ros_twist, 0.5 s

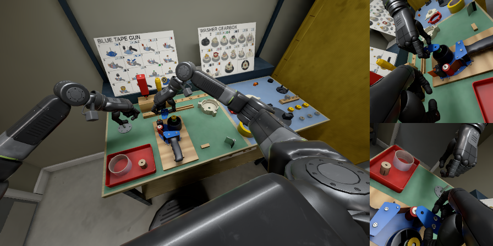R 488 -98 132, -3 3 -100, 15 99 2, 18, tips 17 23 106, 17 69 108, 6 45 64, -10 42 58, -22 41 52. L 487 60 146, 0 0 -100, -25 97 0, 3, tips 18 -34 107, 18 -61 108, 6 -44 74, -10 -40 66, -22 -39 59. Base. Head -22 51. Camera 68 -29 577, 58 -24 -78, -38 -93 0

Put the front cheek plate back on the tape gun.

right_twist: {linear: {x: 0.014, y: 0.060, z: -0.068}, angular: {x: 0.01, y: 0.01, z: 0.08}}
right_gripper: {position: 0.015}
right_thumb: {thumb_x: 0.000, thumb_y: 0.000, thumb_z: 0.000}
right_index: {index_x: 0.000, index_y: 0.000, index_z: 0.000}
right_middle: {middle_x: 0.000, middle_y: 0.000, middle_z: 0.000}
right_ring: {ring_x: 0.000, ring_y: 0.000, ring_z: 0.000}
right_little: {little_x: 0.000, little_y: 0.000, little_z: 0.000}
left_twist: {linear: {x: 0.006, y: 0.052, z: 0.017}, angular: {x: 0.00, y: 0.01, z: -0.12}}
left_gripper: {position: 0.003}
left_thumb: {thumb_x: 0.000, thumb_y: 0.000, thumb_z: 0.000}
left_index: {index_x: 0.000, index_y: 0.000, index_z: 0.000}
left_middle: {middle_x: 0.000, middle_y: 0.000, middle_z: 0.000}
left_ring: {ring_x: 0.000, ring_y: 0.000, ring_z: 0.000}
left_little: {little_x: 0.000, little_y: 0.000, little_z: 0.000}
cmd_vel: {linear: {x: 0.000, y: 0.000}, angular: {z: 0.000}}
head: {pan: 0.00, tilt: 0.00}
